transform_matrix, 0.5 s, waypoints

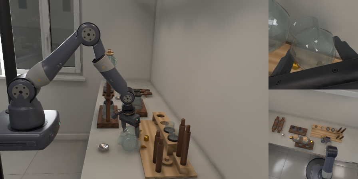R 547 76 868, 13 11 -98, -65 76 0, 84. Base. Camera 430 -908 1399, 12 95 -28, 99 -11 5
matrix: -0.746 -0.652 0.133 0.547 -0.642 0.758 0.114 0.076 -0.175 0.000 -0.985 0.868; gripper: 0.084
base: 0.000 0.000 0.000

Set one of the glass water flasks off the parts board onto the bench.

matrix: -0.641 -0.762 0.094 0.520 -0.755 0.648 0.105 0.046 -0.141 -0.003 -0.990 0.940; gripper: 0.074
